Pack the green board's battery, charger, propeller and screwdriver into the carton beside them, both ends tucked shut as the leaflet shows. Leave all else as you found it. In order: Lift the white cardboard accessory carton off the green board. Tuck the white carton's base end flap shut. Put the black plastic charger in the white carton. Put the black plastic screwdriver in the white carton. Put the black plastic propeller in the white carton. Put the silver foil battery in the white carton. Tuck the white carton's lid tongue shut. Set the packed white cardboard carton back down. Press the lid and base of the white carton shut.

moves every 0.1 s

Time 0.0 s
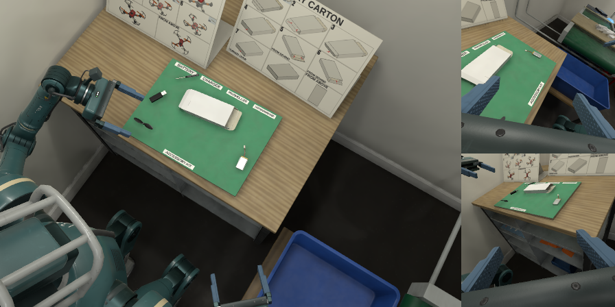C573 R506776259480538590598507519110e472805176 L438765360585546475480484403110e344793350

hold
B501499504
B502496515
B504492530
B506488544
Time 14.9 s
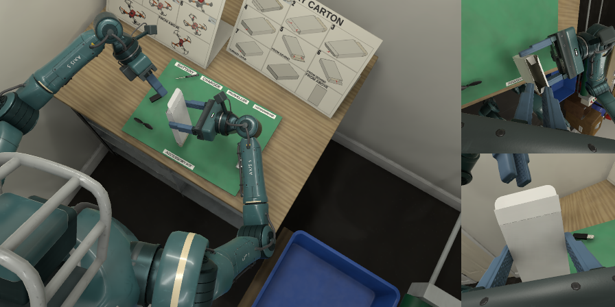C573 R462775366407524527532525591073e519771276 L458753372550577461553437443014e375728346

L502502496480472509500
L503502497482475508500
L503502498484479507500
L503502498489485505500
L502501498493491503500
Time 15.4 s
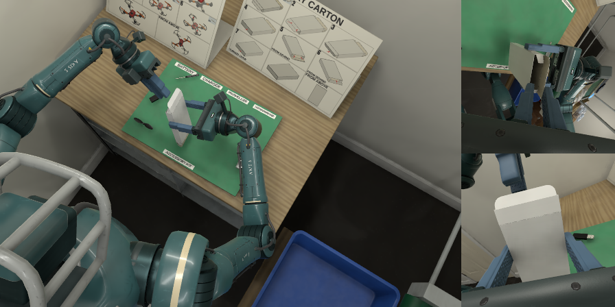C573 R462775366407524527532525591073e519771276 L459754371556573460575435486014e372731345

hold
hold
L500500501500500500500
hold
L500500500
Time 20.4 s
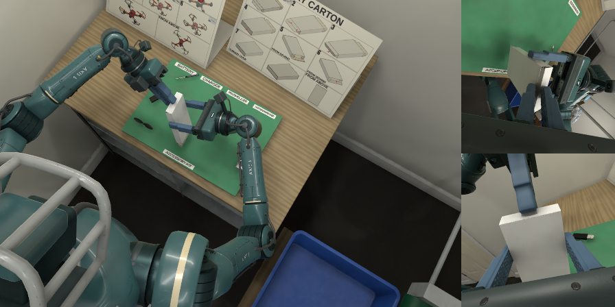C573 R462775366407524527532525591073e519771276 L462762370557572460575435490011e375735343

hold
hold
hold
hold
R500500500500500500495 L499500500
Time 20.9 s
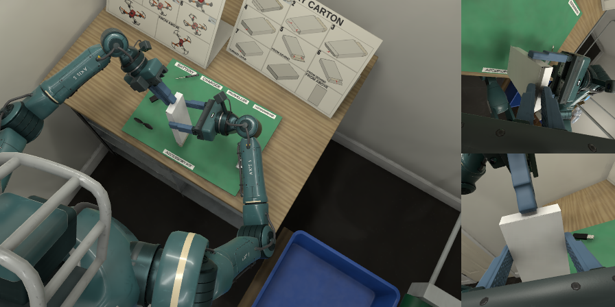C573 R462775366407524527532525591073e519771276 L462762370557572460575435490011e375735343

L499501500
L498502500
L498503500500500500511
hold
L500502500
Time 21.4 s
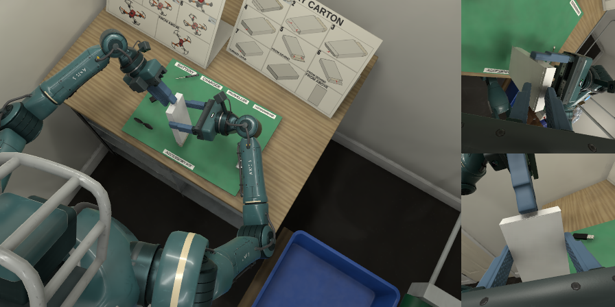C573 R462775366407524527533525591073e519771276 L462763370557572460575435490022e374736343

L502502499
hold
L502501498
L502502498
L502504498
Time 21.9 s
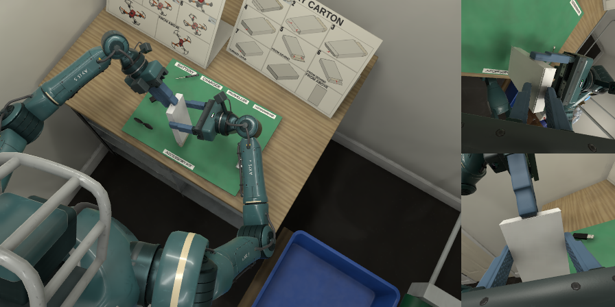C573 R463775366407524527532525591073e519771276 L463764369557572460575435490022e375736343

L502506498
L502508497
L502509497
hold
hold
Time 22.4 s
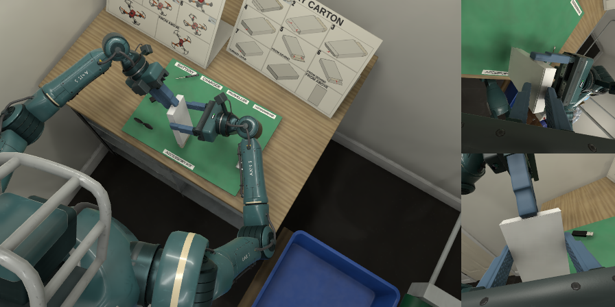C573 R463776365407525526533525591073e519771276 L463765369558571460574434490022e375737342

hold
L501507497
L501508497
hold
L501507497
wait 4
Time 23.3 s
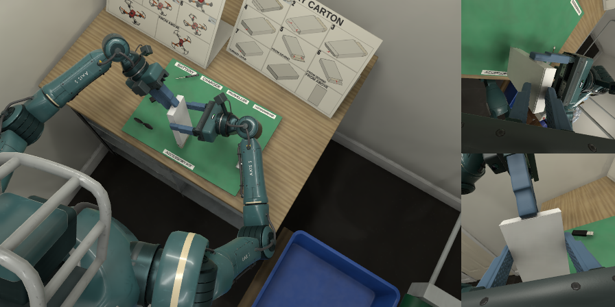C573 R463776365407525526533525591073e519771276 L463766369558571460574434490022e374738342

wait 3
L501506498
L500500500
L499494502
L499489503
L499487504
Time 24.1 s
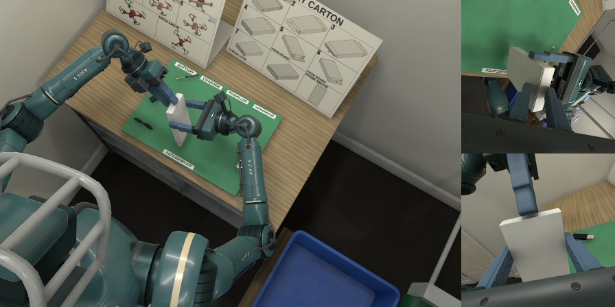C573 R462775366407524527533525591073e519771276 L463762370557571460575434490022e375736343

L499491503
hold
L500500500
hold
B500500499
B502497489
B504493472
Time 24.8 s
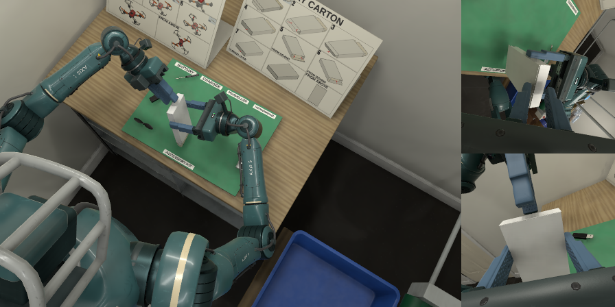C573 R464775365407524528534525591073e520771275 L464761370557572459575435489022e377734344

B506488455
B508485444
B509484441
B508486447
B506490459
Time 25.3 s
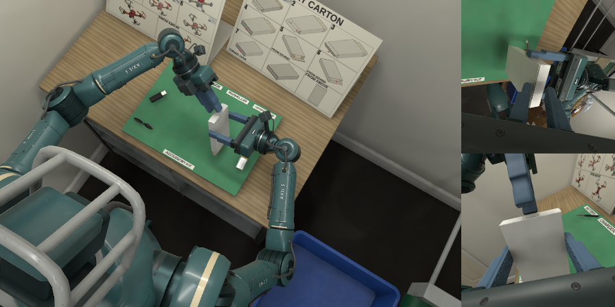C573 R495775358414524545551525583073e531771259 L496761362547572449571435475022e404734354

L499499500 B503495477
hold
hold
hold
hold
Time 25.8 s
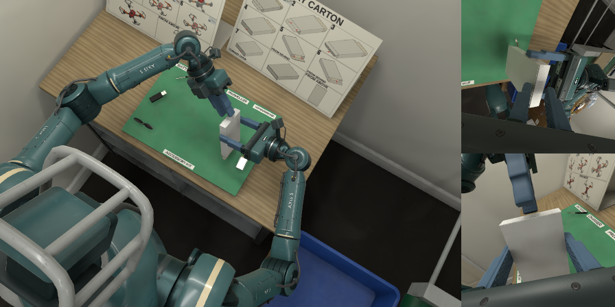C573 R500775356416524549554525581073e533771255 L501761360545572447570435472022e410734355

hold
R500500500497500500508 L496497503502500500528
R500501500493501501500 L491495508505501499500
R500501500487503502500 L482493515510501498500
R501501501481504503500 L473492521514501498500
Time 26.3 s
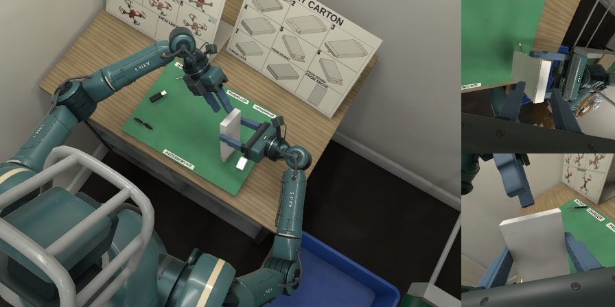C573 R500775356417528548555534576073e534770256 L497759363546575453569436466043e405733357

R501502502477505503500 L463495525517502498500
R502503502473506503500 L455502527519503498500
R503503503472508503500 L451511526519503499500
R503503504473509503500 L450518523519503499500
R503503504473510502500e505491513 L451524520518503500500
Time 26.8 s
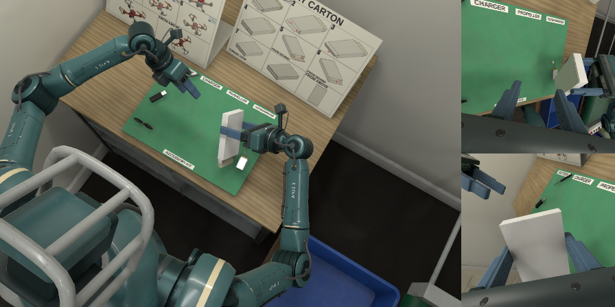C573 R501777357421546541560567543073e540764261 L473762377547586479565450443050e380733359

R504503504473511501500 L452528518517503501500
R504504505473512501500 L454532516517504502500
R505505506473513501500 L455536515518504502500
R505505506474514501500 L459539514519504503500
R505506505475515500500 L464540512520504504500
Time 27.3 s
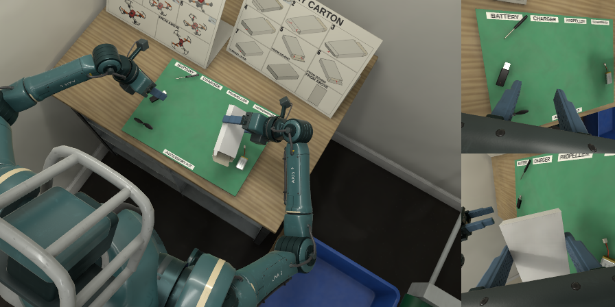C573 R504779360429563531564577490073e542758269 L448780386544590507562475425050e356736350

R505507506475515499500 L471537510518503504500
R505507506476516498500 L479531507516503503500
R505508506477517498500 L487521505512502503500
R505509505477518497500 L493513503507501502500
R505510505477518497500 L498506501503501501500
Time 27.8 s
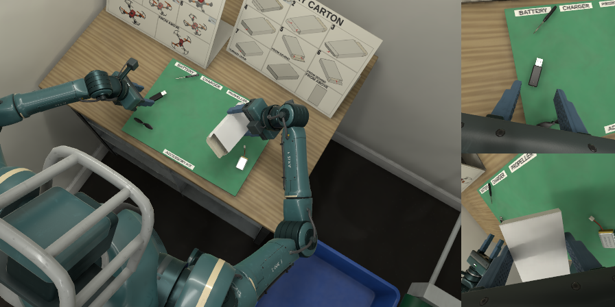C573 R507783363440577520555558439073e542753278 L438795389540588528559499419050e348738344

R505511505478519496500e492494516
R505513504479520495500
R504513503480520494500
R503514502481521494500
R503516501482521494500
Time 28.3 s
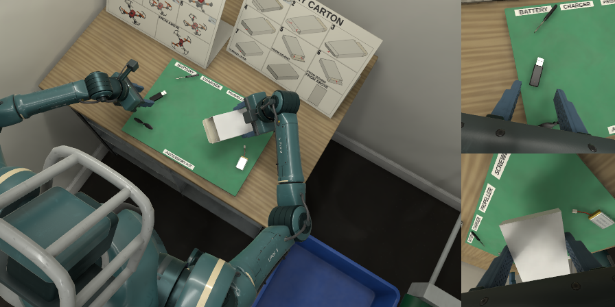C573 R510790365454588508528523407073e538750286 L438795389539588528558500419050e348738344

R503515501484519494500
R503513500486517494500
R501510500491512495500
R500506500495507497500
R500503500
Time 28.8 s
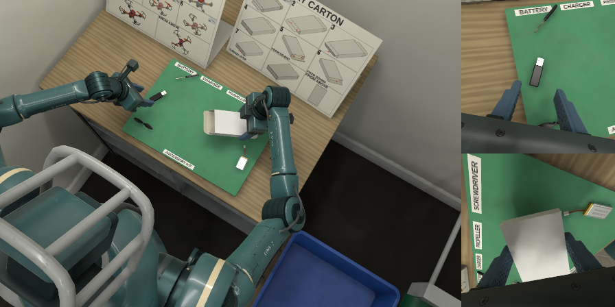C573 R511796365464593500503501400073e534748290 L438795389539588528558500419050e348738344

R500501500499501500500
hold
hold
L501505502500501500486
L502511504500502500500
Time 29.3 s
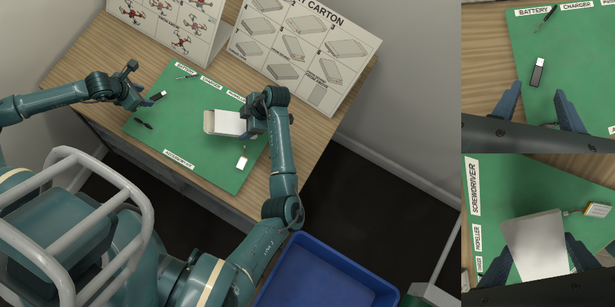C573 R511796365464593499502500400073e534748290 L438796390539587528558500418045e348739344

L504518506500503500500
L505521506500504500495
L505521505500503500500
L504516504
L502511503
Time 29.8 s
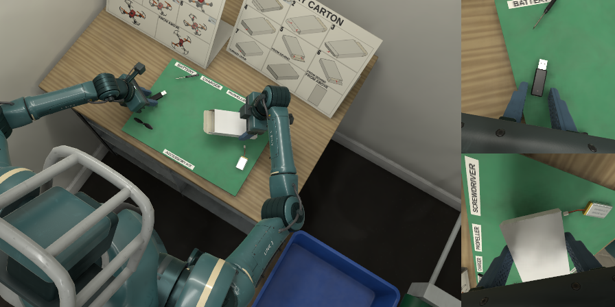C573 R511796365464593499502500400073e534748290 L441806393541588526554500416031e352743345

L502507501
hold
hold
L501503501500500500482
hold
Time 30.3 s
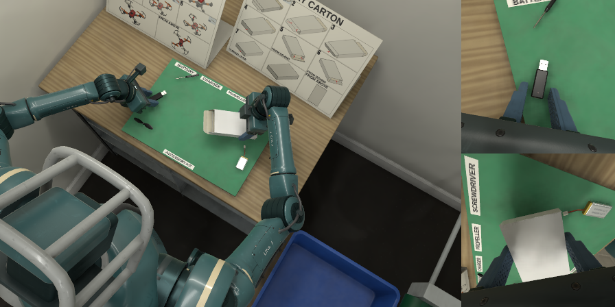C573 R511796365464593499502500400073e534748290 L441807393541587526554500416028e353743345

hold
hold
hold
hold
L500503500500500500496
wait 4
L501497500500501502500
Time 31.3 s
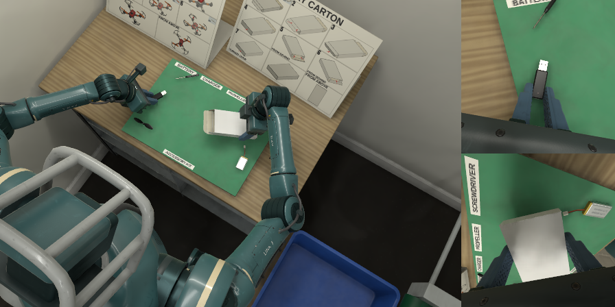C573 R511796365464593499502500400073e534748290 L441807393541587526553500415017e353743345

L503489498500503504500
L508474494499505506500
L513463489498508509500
L522457484498510512500
L530456478497511514500
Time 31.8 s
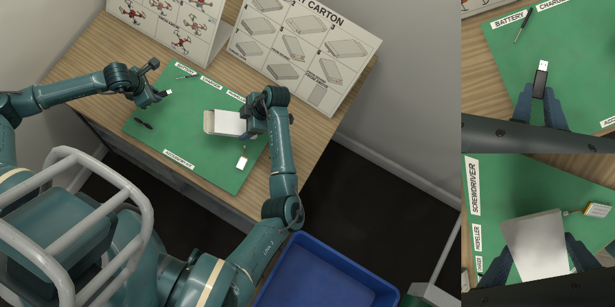C573 R511796365464593499502500400073e534748290 L449790387529594519541506409017e359739351

L537460473497512514500
L541466471496512514500
L545474469495513514500
L546481469494514514500
L540488473494514514500
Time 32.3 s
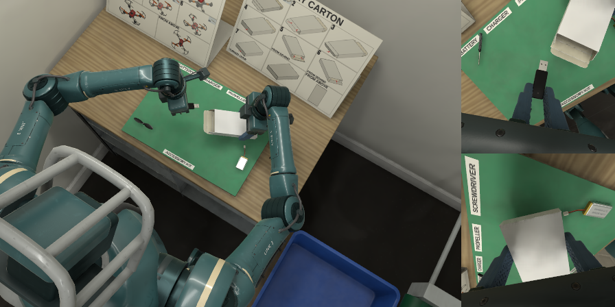C573 R511796365464593499502500400073e534748290 L472775371506600506515505401017e390732360

L532493478494513512500
L521498486495510509500
R500500500 L512501493497506505500
L505501497499503502500
hold
